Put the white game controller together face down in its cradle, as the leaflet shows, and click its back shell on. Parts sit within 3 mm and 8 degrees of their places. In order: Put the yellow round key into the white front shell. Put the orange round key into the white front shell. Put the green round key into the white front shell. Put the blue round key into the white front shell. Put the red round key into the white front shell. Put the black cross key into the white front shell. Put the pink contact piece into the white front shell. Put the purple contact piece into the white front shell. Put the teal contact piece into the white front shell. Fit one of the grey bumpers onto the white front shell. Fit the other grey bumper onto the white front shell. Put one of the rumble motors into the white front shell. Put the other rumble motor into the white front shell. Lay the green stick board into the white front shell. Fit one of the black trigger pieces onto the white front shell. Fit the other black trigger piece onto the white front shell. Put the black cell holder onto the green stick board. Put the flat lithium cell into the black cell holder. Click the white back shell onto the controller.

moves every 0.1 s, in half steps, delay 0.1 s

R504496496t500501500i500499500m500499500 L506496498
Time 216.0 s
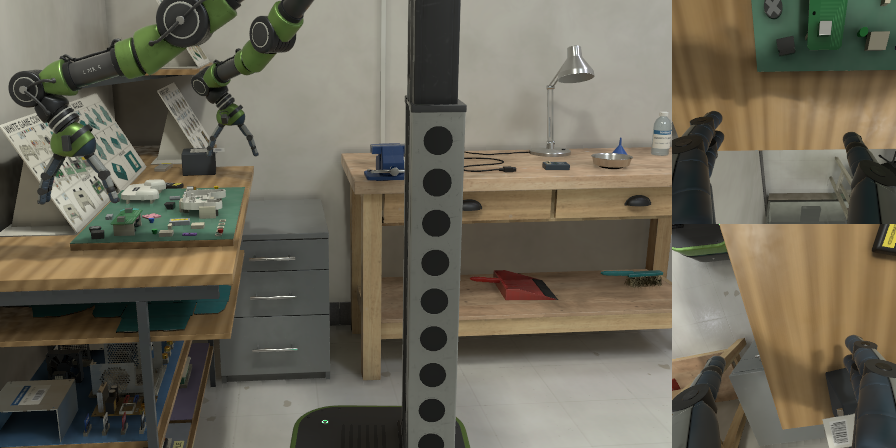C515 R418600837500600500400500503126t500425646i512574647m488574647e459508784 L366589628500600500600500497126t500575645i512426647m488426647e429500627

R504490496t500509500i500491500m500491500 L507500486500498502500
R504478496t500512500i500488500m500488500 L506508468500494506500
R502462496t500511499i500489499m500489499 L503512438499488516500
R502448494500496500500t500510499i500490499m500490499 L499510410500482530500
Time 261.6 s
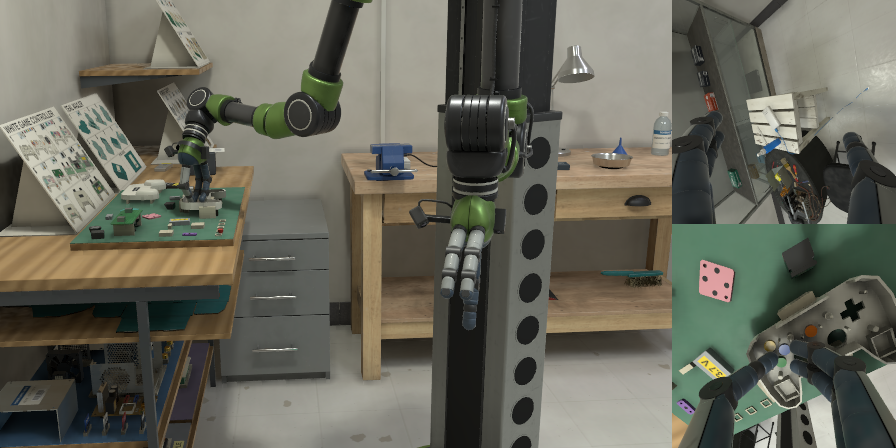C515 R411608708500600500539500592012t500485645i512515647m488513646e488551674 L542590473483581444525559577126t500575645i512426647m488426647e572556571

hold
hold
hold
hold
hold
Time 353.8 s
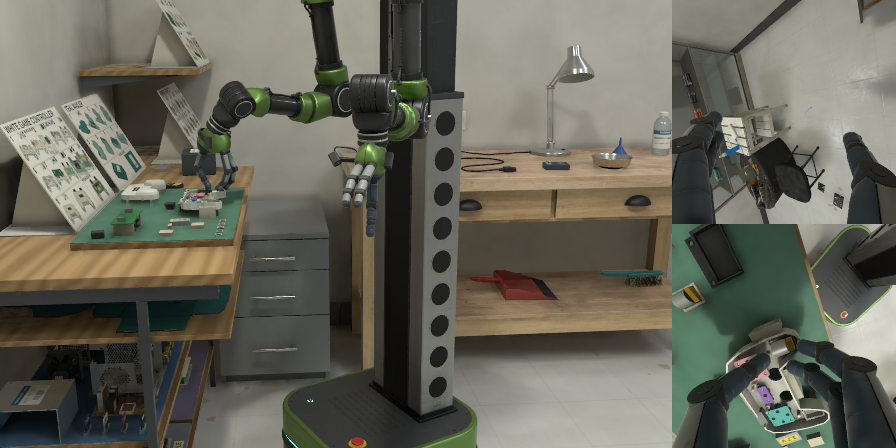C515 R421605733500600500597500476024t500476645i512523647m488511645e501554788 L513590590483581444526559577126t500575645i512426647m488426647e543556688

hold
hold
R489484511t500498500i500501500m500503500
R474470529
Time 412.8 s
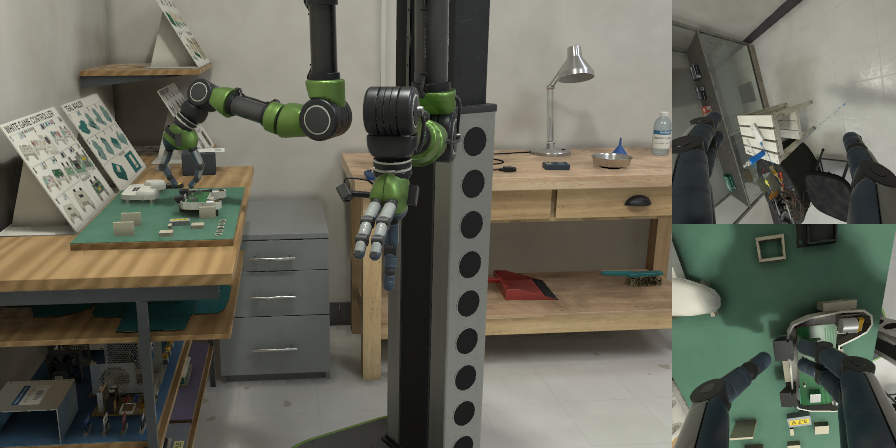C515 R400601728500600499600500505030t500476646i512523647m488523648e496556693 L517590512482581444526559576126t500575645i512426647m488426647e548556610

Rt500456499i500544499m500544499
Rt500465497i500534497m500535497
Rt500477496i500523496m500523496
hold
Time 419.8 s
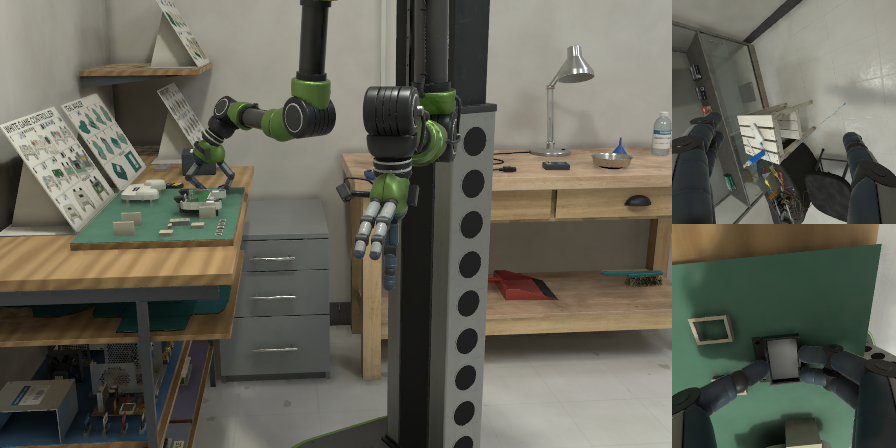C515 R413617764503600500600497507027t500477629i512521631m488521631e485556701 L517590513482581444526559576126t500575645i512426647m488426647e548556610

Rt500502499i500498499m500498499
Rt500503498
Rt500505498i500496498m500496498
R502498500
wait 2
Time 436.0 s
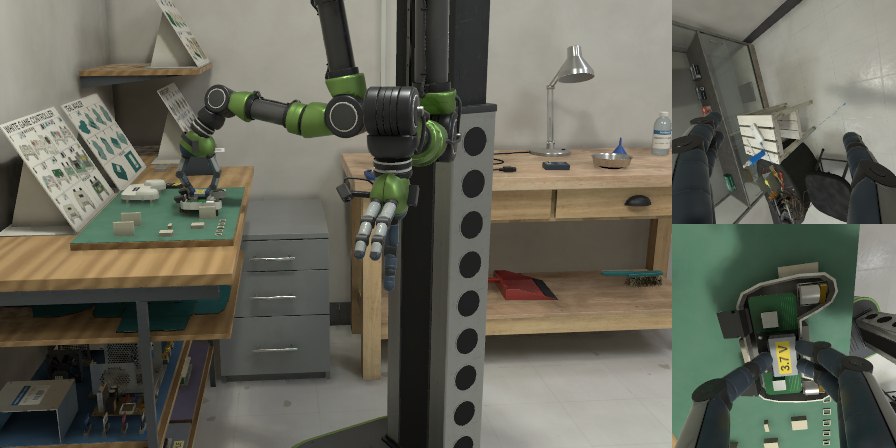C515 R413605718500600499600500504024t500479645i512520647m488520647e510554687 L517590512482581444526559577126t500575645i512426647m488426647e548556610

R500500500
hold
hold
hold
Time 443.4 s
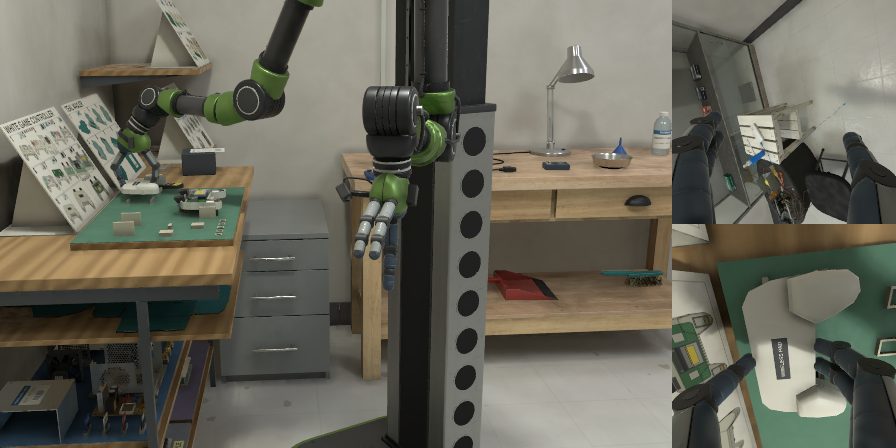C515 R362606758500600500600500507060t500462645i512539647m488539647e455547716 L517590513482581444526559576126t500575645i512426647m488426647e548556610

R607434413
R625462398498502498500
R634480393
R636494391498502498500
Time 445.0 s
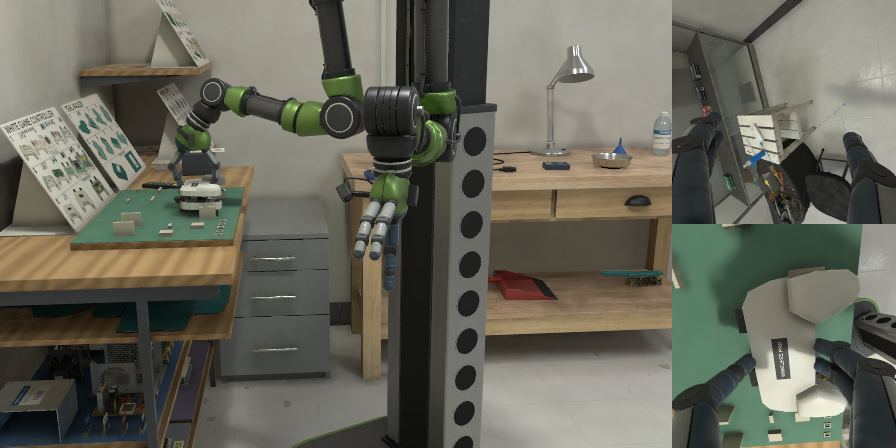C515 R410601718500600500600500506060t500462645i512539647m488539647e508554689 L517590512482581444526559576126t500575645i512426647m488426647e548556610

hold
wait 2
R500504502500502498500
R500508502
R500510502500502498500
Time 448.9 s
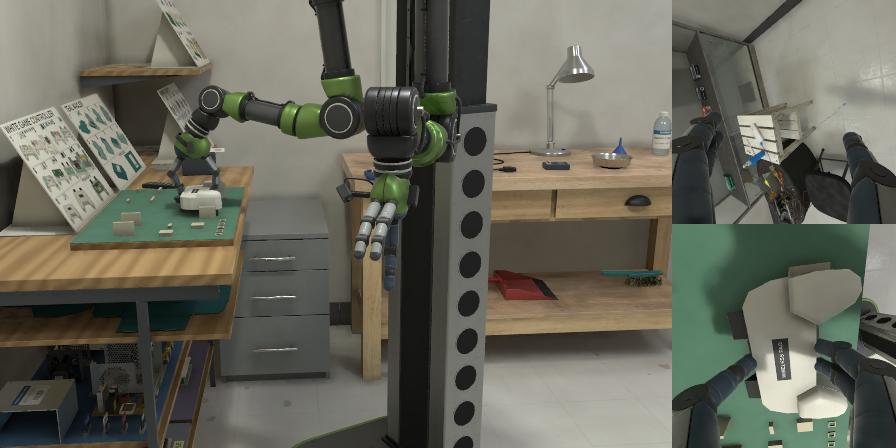C515 R410605718502600500600498505059t500463644i512539646m488539646e507555689 L517590512482581444526559577126t500575645i512426647m488426647e548556610

R502490500
R502492500
hold
hold
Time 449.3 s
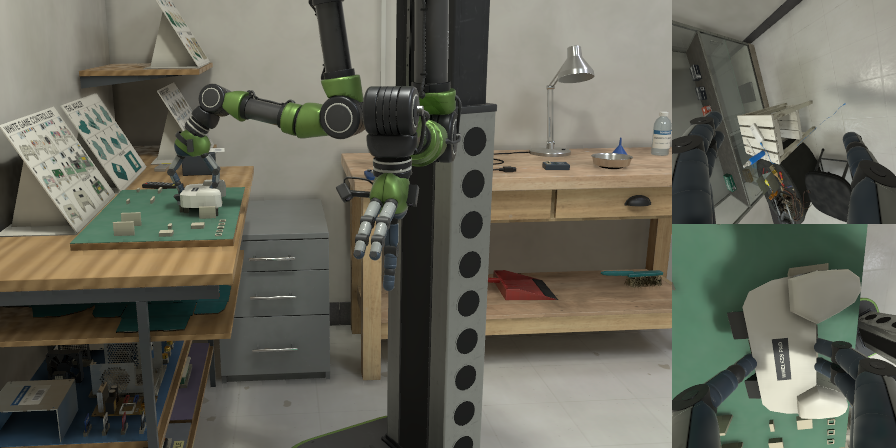C515 R410604718502600500600498505059t500463644i512539646m488539646e507555689 L517590512482581444526559576126t500575645i512426647m488426647e548556610

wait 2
R502500502
R502504502
R502506502
hold
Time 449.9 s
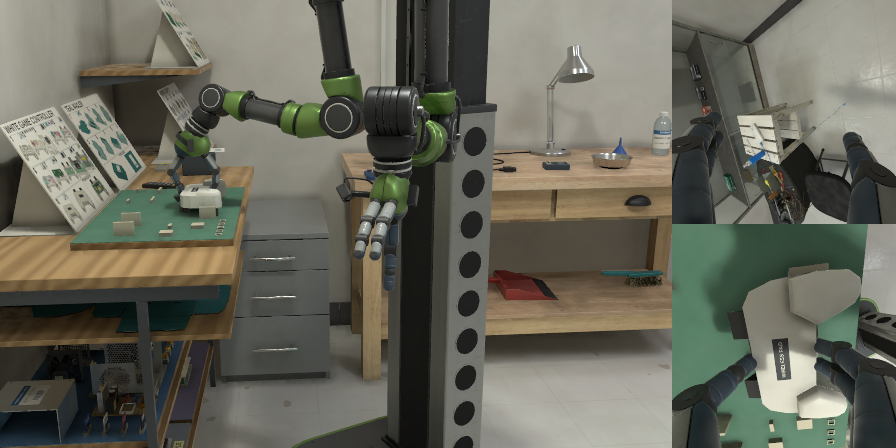C515 R410604718502600500600498505059t500463644i512539646m488539646e507555689 L517590512482581444526559577126t500575645i512426647m488426647e548556610

R502502502
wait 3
Rt500519496i500484498m500484498
Rt500501500i500499500m500499500
Rt500499500i500501500m500501500
Rt500498500i500503500m500503500
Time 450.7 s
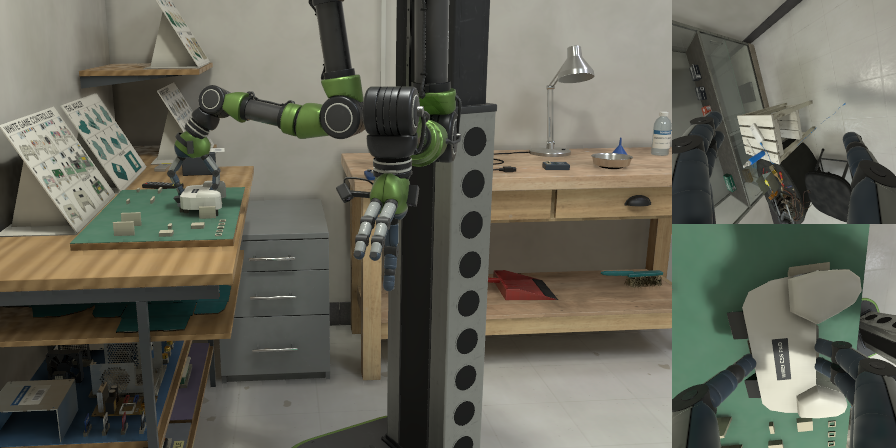C515 R410605718502600500600498505064t500460644i512541646m488541646e507555689 L517590512482581444526559577126t500575645i512426647m488426647e548556610

Rt500497500i500503500m500503500
Rt500493500i500506500m500506500
R502500500t500493501i500504500m500504500
Rt500496501
hold
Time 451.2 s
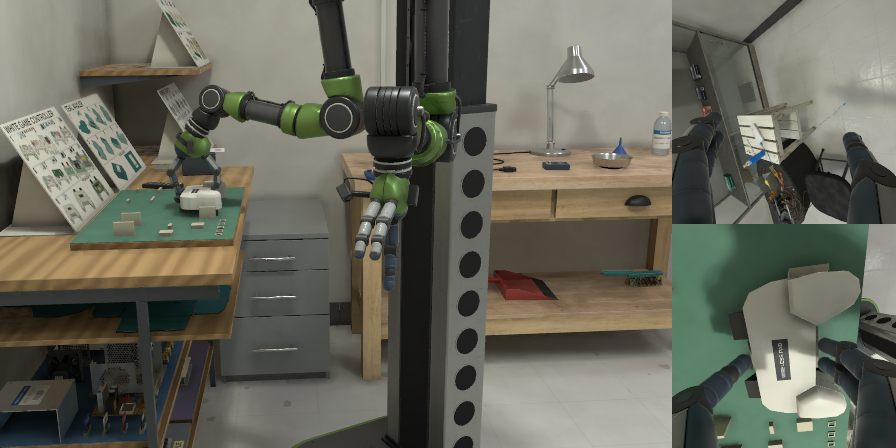C515 R410605719502600500600498505074t500454644i512545646m488545646e507555689 L517590512482581444526559576126t500575645i512426647m488426647e548556610

hold
R502490500
R502470500
R502440500
R502410500
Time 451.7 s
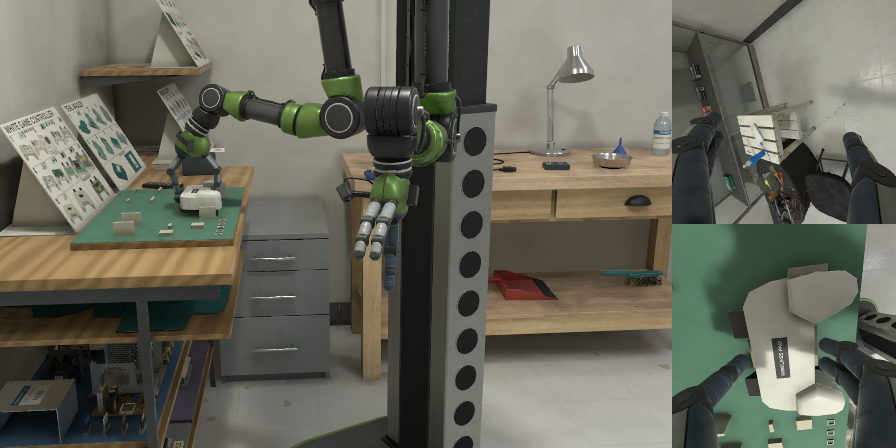C515 R410603718502600500600498505075t500453645i512546646m488546646e507555689 L517590512482581444526559576126t500575645i512426647m488426647e548556610

R508388500
R520378497
R532400494
R541442490
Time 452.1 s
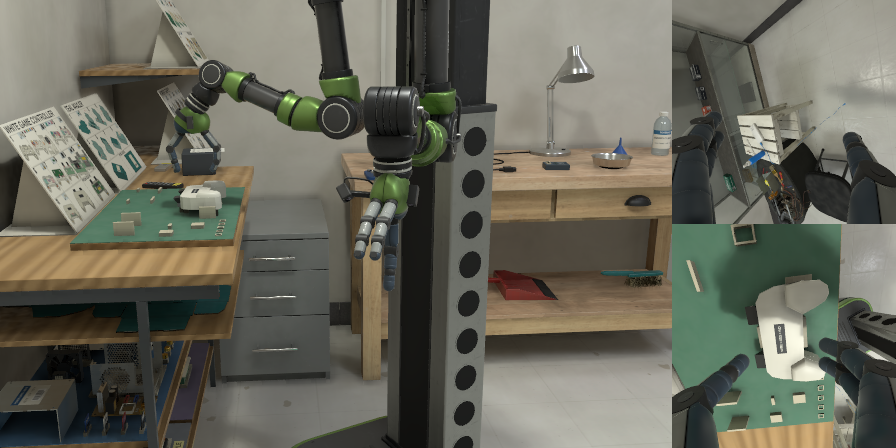C515 R411587718501600500600499505075t500453645i512546646m488546646e505555690 L517590512482581444526559576126t500575645i512426647m488426647e548556610

R539478490
R526496493
hold
hold
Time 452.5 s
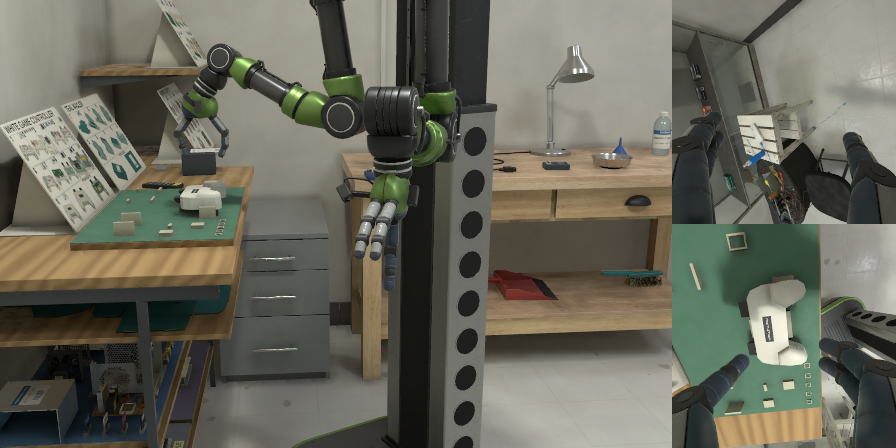C515 R417580717502600500600498505075t500453645i512546646m488546646e509554688 L517590512482581444526559577126t500575645i512426647m488426647e548556610

hold
hold
hold
hold
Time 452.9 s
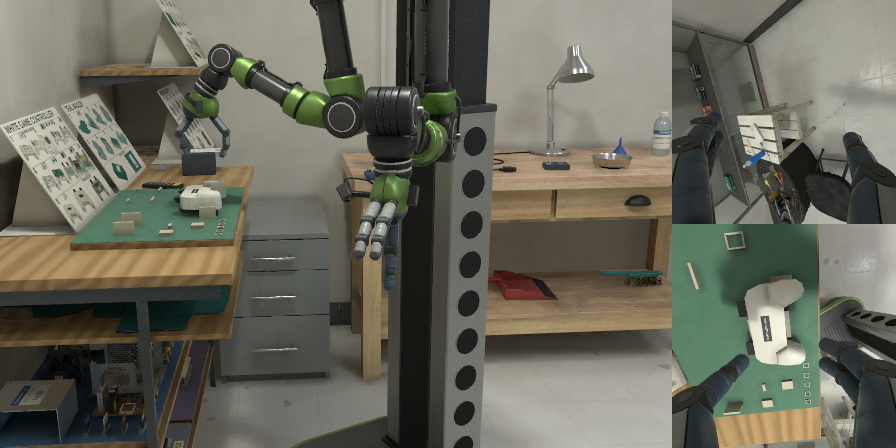C515 R417580716502600500600498505075t500453645i512546646m488546646e509554688 L517590512482581444526559576126t500575645i512426647m488426647e548556610

hold
hold
hold
hold
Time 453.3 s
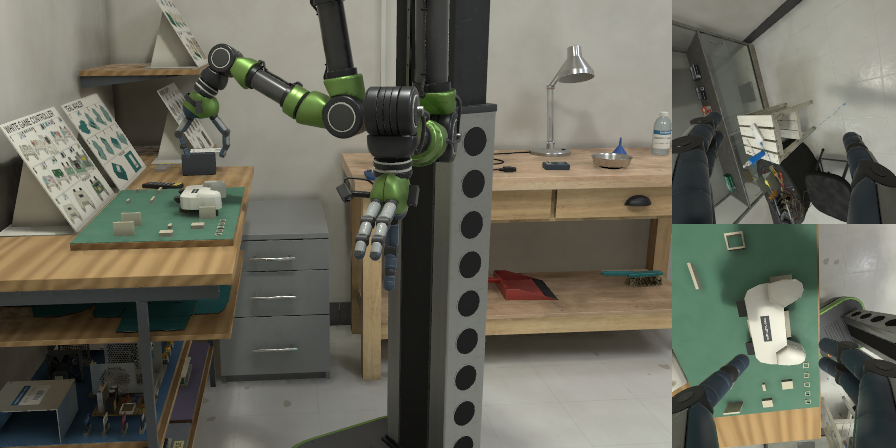C515 R417580716502600500600498505075t500453645i512546646m488546646e509554688 L517590512482581444526559577126t500575645i512426647m488426647e548556610

hold
hold
hold
hold
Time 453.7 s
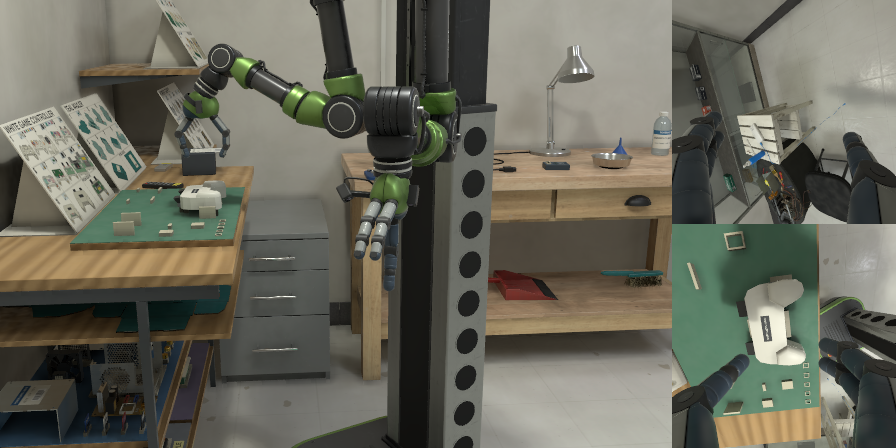C515 R417580716502600500600498505075t500453645i512546646m488546646e509554688 L517590512482581444526559576126t500575645i512426647m488426647e548556610

done
